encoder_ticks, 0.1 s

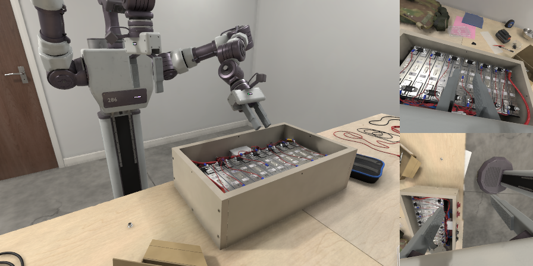R joints 149 1 -122 94 -54 57 76, 447 5 335, 0 0 -100, -95 -31 0, 104. L joints 124 53 -125 116 -46 -29 -37, 639 292 211, 78 -2 -62, -3 -100 0, 29. Torso joints 651. Camera 1075 -174 443, -81 46 -38, 49 87 -1
3746,2061,657,3113,1429,2700,2911,104,3455,2654,627,3363,1524,1723,1622,29,651

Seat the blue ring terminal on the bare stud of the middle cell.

3772,2056,619,3130,1500,2708,2615,104,3433,2662,626,3353,1559,1716,1585,24,651
